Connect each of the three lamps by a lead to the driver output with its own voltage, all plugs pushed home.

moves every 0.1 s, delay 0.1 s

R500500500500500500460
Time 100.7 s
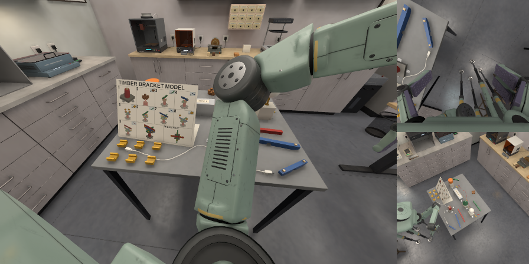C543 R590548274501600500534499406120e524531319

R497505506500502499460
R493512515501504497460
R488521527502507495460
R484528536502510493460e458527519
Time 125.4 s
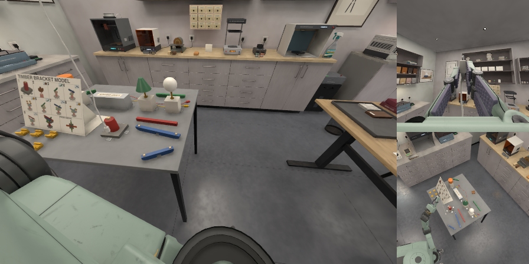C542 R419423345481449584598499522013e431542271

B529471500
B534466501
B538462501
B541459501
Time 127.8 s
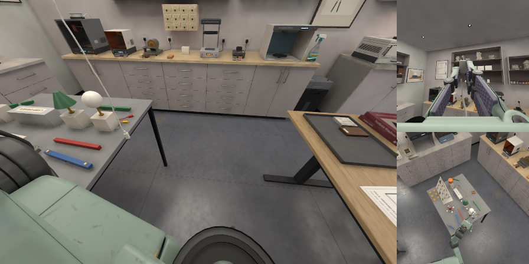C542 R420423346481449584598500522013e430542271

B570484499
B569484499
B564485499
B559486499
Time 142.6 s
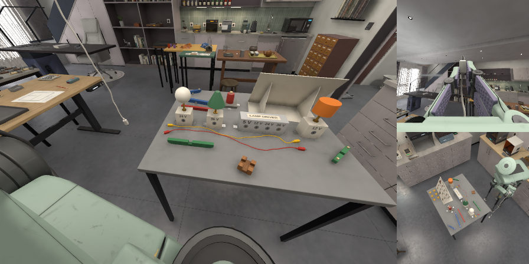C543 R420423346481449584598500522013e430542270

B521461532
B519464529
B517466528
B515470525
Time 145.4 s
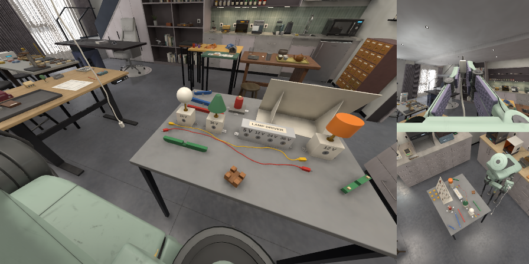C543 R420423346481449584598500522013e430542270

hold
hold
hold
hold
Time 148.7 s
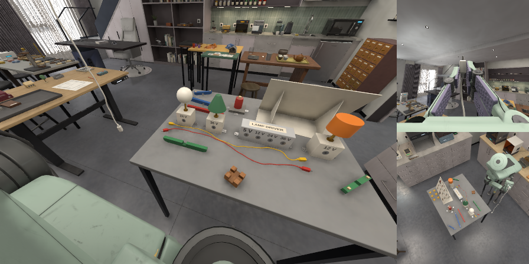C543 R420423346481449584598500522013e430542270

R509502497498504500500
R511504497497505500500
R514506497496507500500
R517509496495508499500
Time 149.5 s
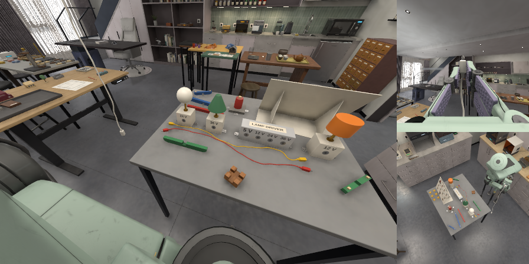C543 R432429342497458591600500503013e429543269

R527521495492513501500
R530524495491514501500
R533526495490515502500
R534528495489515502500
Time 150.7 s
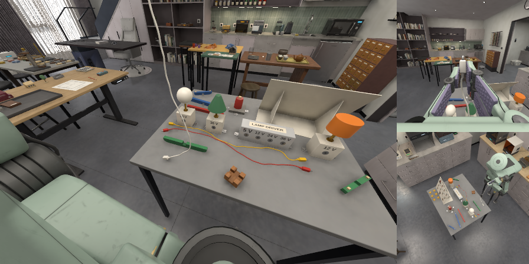C543 R475465340553503584584501446013e428551276

R545537504488512509500
R545537505488511509500
R545535505488510510500
R545535505488509510500
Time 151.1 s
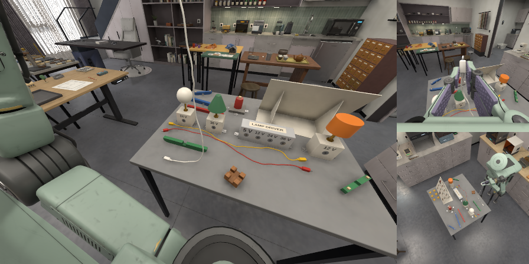C543 R493480342565524573575500433013e431552283

R546535505488508510500
R544535505489506510500e513493517
R544536504489504511500e514491516
R544536503488503510500
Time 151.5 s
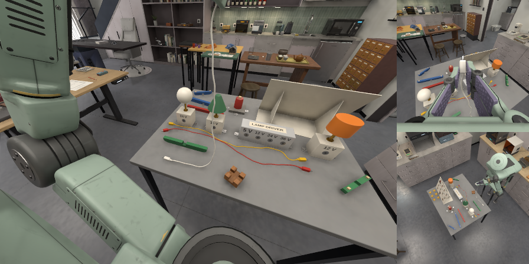C543 R512494344567544560568499426013e435549289

R543535501488502510500
R542535500489500509500
R543537499489499509500
R542538498488498509500
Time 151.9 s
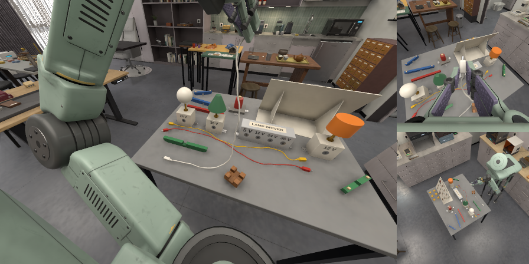C543 R530509344560562551567496426013e441544294

R541538496488497509500
R540539493488496508500
R539539491489495507500e523494519
R538540490489494506500e526500525
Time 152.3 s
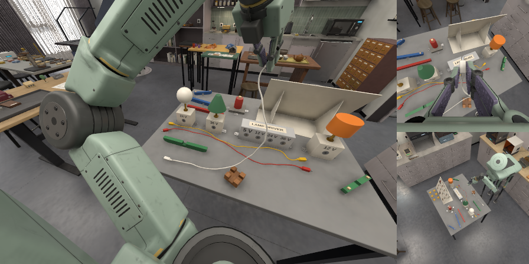C543 R546525342549576542571492430013e449538299

R538542489489494505500e527500524
R535542488489493505500e527504525
R534542487489493504500e527504523
R533544488490492504500e526505521
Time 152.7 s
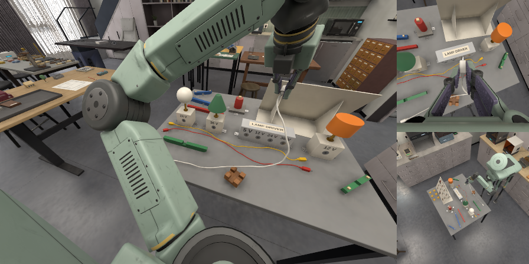C543 R562542338540586533578487439013e460538308

R530544489491492503500e527512523
R529545490491493502500e526516523
R528546492491493502500e522513518
R525545494493494502500
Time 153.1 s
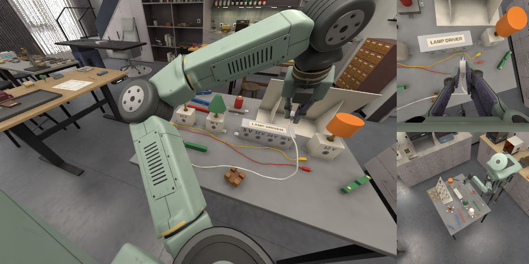C543 R574561334533591525585483450013e471542318

R523545495494494501500
R521546498494495500500
R519544500495495500500
R517542502496496500500
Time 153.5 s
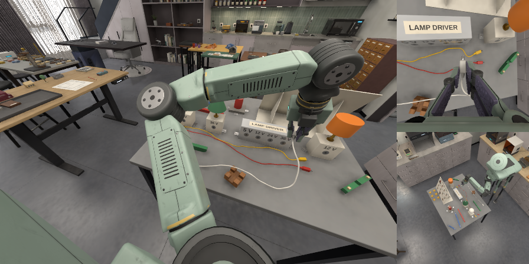C543 R584579332529594519589481458013e478545323

R515539503497496500500
R512536503498497500500
R510532503498497500500
R508527503
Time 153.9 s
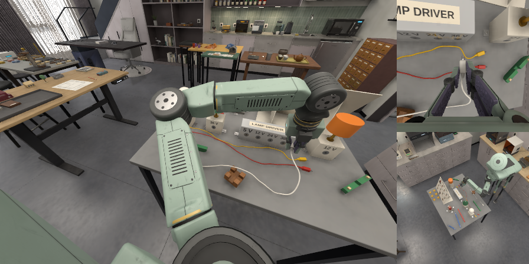C543 R589595333528595517591480464013e483551326

R507521504499499500500e506512506
R504515503499499500500
R503510502
hold
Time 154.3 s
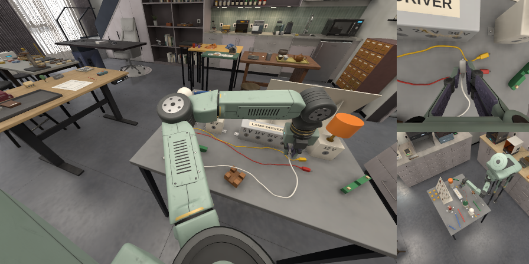C543 R592604334527595516592479466013e485555329

R500501500
hold
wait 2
R500501505
R501503510501500500500
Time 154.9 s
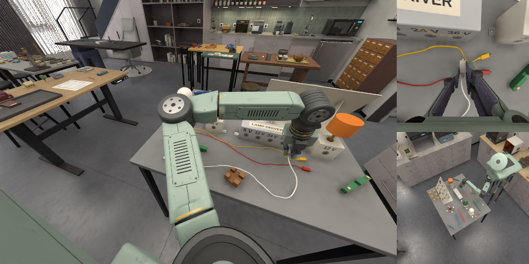C543 R592605335527595516592479466013e486556329

R501506515501499500500
R501507517
R501506517501499499500
R502504515
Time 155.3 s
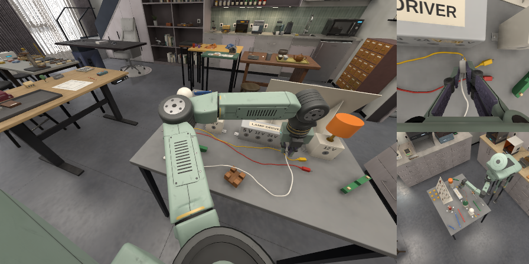C543 R592607340527595517592480467013e486557329

R502502512501500500500
R503500509
R503500509
R504500510
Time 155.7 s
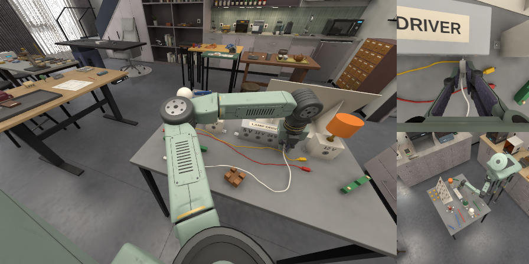C543 R593608345527595517592480467013e487558330

R504499511
R504500510
hold
hold
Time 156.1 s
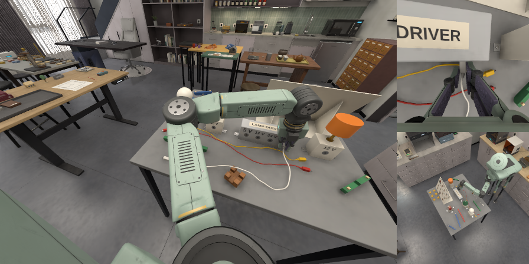C542 R594608347526595516592480467013e488559331

R502500506
R502500505
R501500503
R500500501502499499511
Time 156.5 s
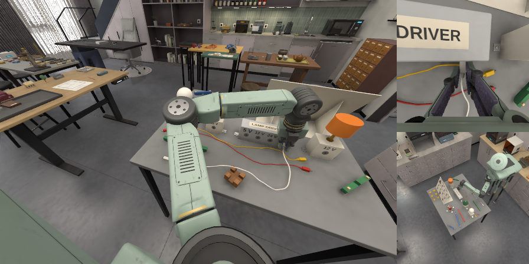C542 R594608347526595516592480467013e488559330

hold
R500500501501500499500
hold
hold
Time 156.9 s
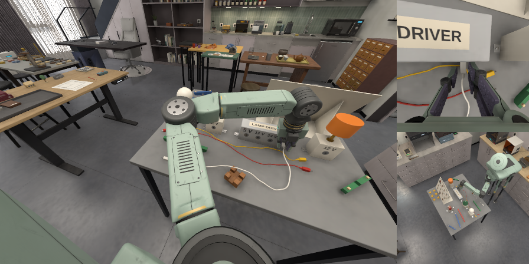C543 R594608347527595517592480467024e487559330

hold
R499496498500500500511
R497492495
R495487492501504500500
R495485491502508501500
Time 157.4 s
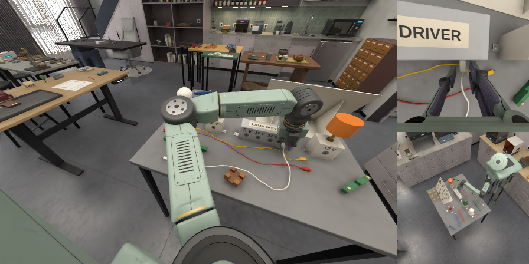C543 R593606346527595517592479467031e487558330

R497487490502513501500
R500490490502517501500
R503494490503519501500
R505495489504520501500
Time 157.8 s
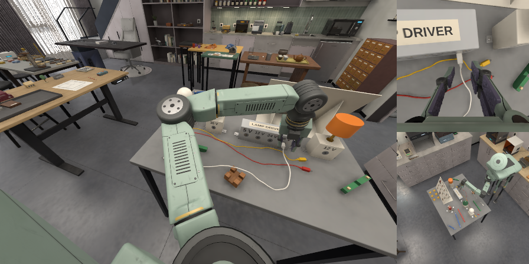C543 R592601342529594515585482451035e485557329

R506496489504520501500
R507497490503520500500
R508498491503520500500
R508499491504520500500
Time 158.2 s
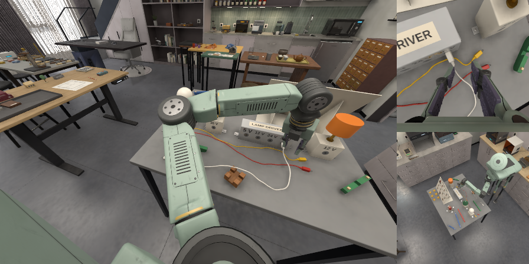C543 R594599338532594512568486428035e486558330

R508500491504520500500
R509500490503521499500
R510500491503520499500
R510501491503520498500
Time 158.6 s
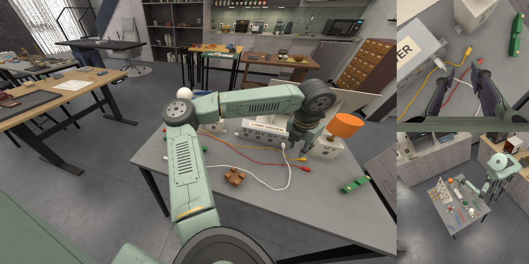C543 R598599334535593507545490411035e488561331

R509501492503520498500
R509502492503520498500
R509503492503520498500
R509504492503520498500e509516504
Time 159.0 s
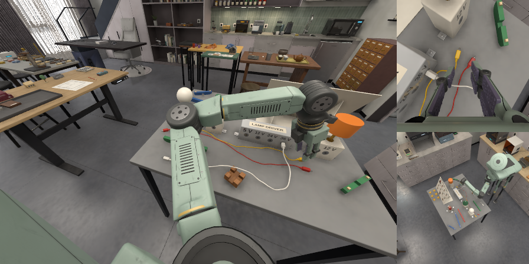C543 R602599331538592500517493402035e491565332

R509504493503520497500e508515503
R509505493503520497500e508515503
R508506494502519497500e508515503
R506507495502518497500e505512502
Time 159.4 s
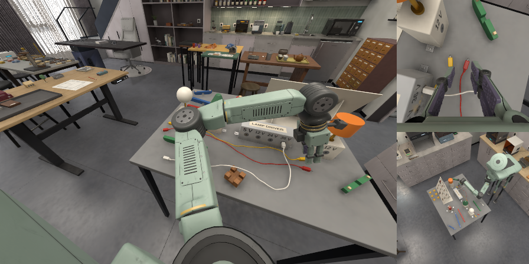C543 R605600328541591493489497401035e494570333

R504507497501514498500e503509501
R502505498501509499500e504509501
R501501499500504499500e501504500
Re500501500
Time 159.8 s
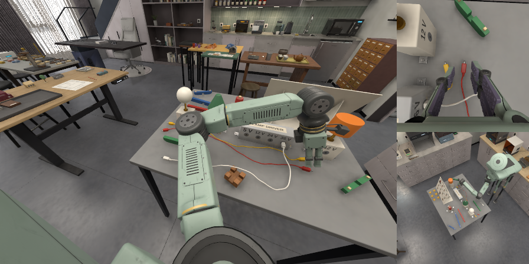C543 R607603326541590486469500405035e496575334

R500500501500500500500
hold
hold
hold
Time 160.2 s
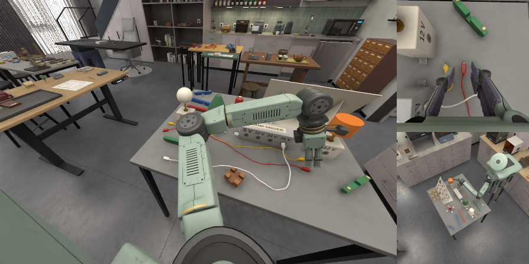C543 R608604326541590486467500406035e496575334

hold
R499508499500502500491
R499517499500504500500
R499523499500504500500
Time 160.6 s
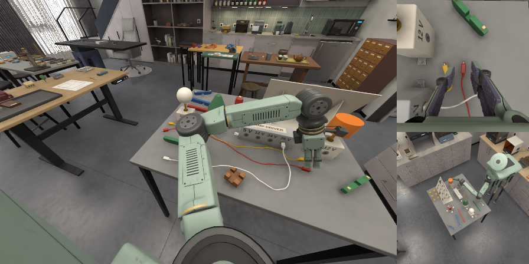C543 R607606326541590485466500406035e496576334

R499522500
R499518500500501500500
R500513500
hold
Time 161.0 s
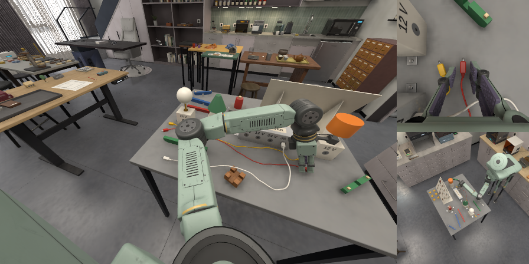C543 R607614326541590484463500407027e495581334

R500502499
hold
R500500500500500500474
hold
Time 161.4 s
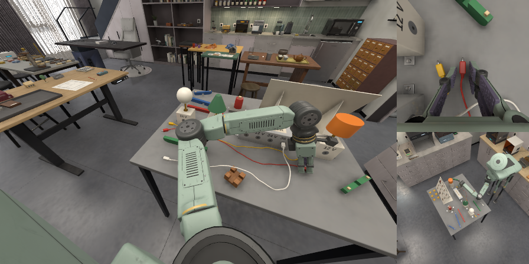C543 R607615326541590484463500407026e495582334

hold
hold
hold
hold
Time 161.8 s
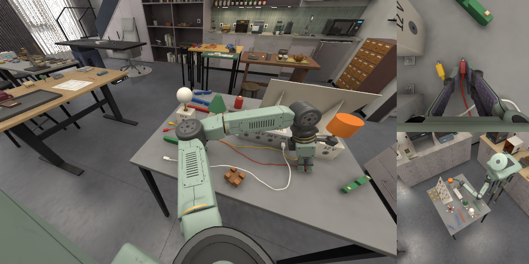C543 R607615326541590484463500407013e495582334

hold
hold
R500495500
R499489500500499500500
R499483500500495500500
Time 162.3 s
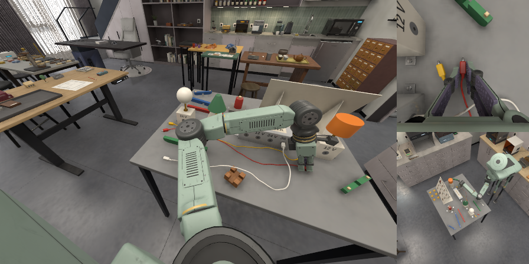C543 R607614326541590484463500407013e495581334

R498479501499490500500
R496480502499485501500
R493483503498481501500
R490486503498480500500
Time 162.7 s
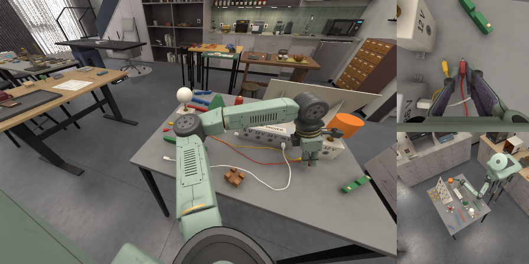C543 R606606326542590489478499402013e494576334

R487487504498479500500
R486490504498480500500
R485492505498480500500
R484493506498480500500
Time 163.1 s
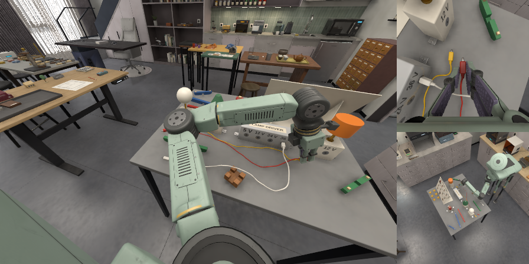C543 R601601328544590499507496400013e487570332

R483494506498480500500
R483496506498480500500e485492494
R483497506498479500500e485492494
R483498506499479500500e486492494
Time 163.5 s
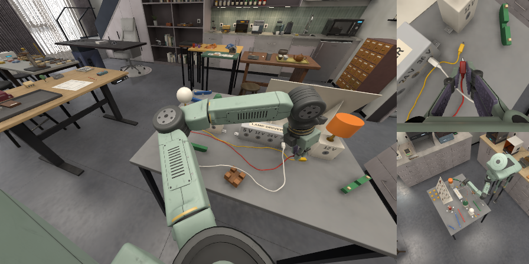C543 R594599330543590510536493407013e481566330

R483499507499480500500e485489493
R482500507499480499500e487492493
R482501508498480499500e487492493
R483502508498479499500e488491493
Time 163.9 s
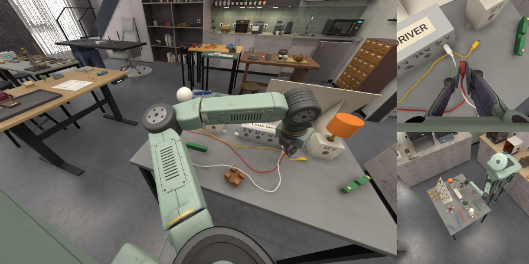C543 R587598333540589520561491421013e475562327

R484503509498479499500e491492494
R485504509499479499500
R486506511499480499500
R488508511499480499500
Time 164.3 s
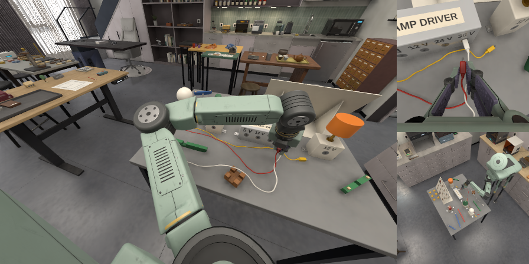C543 R580600337534589529581488442013e470560324

R491509511499481499500
R495508509500484499500
R498505506500490499500
R499503503500495500500
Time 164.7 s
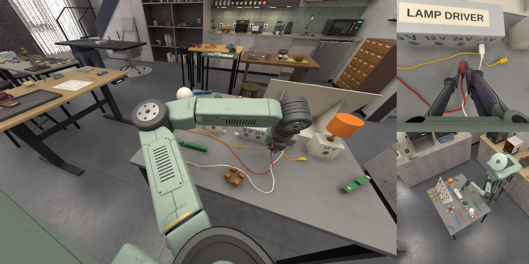C543 R577603341528589536592486464013e470557324

R500501501500498500500
hold
hold
hold
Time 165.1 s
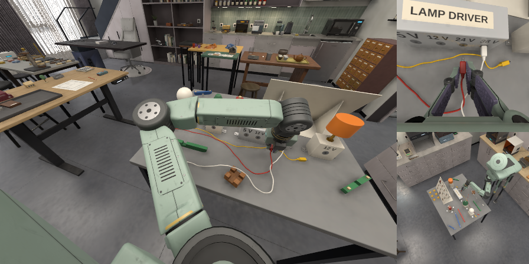C543 R577604341527589537593486467013e471557324

hold
hold
hold
hold
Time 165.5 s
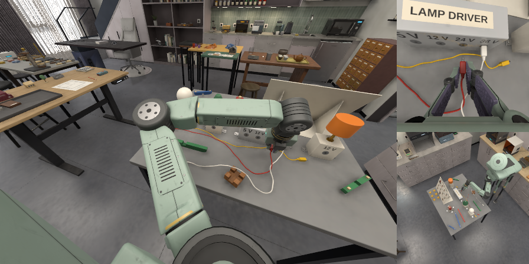C543 R577604341527589537593486467013e471557324

hold
hold
hold
R501501503
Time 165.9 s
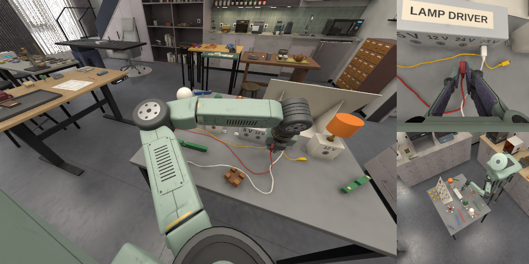C543 R577604341527589537593486467013e471557324

R503503507
R505506512501500500500
R507507514502500499500
R506506514
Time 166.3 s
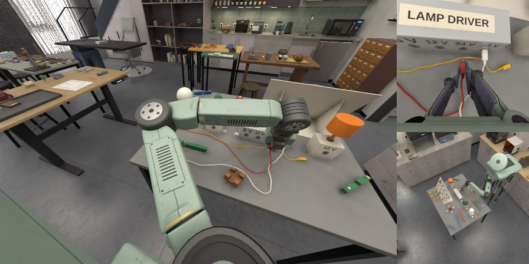C543 R578605344527589537593486466013e472558324

R505504512
R504502510
R504500509
R504499509
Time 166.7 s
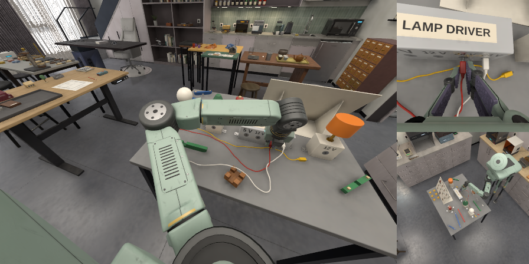C543 R580607349527588538593486466013e473559326

R504500511
R504500511
R503500509
hold
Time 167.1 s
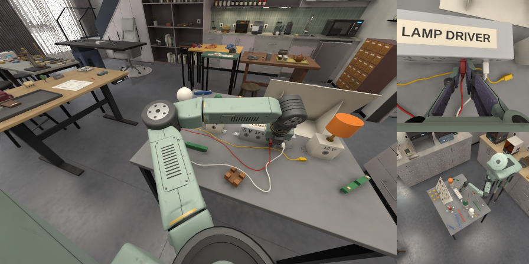C542 R581607352527589537593486467013e475559327

hold
R503500507
R502500505
R501500503
R500500501502500499511
hold
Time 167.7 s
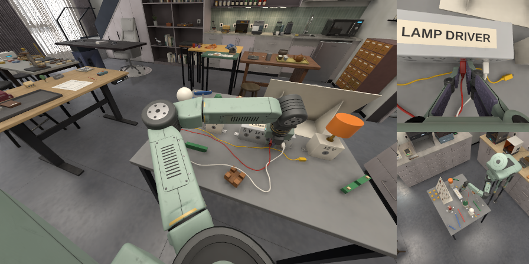C543 R581607351527589537593486466013e475559326

hold
hold
hold
hold
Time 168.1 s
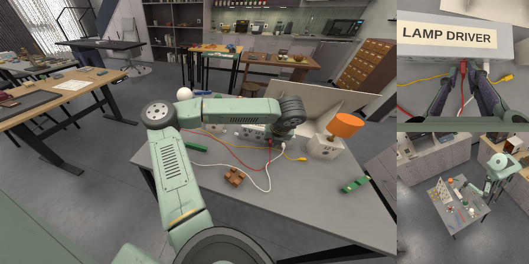C543 R581607351527588538593486466024e474559326

R500497499500500500511
R497493496500499500500
R491488492500496500500
R483485490500493500500
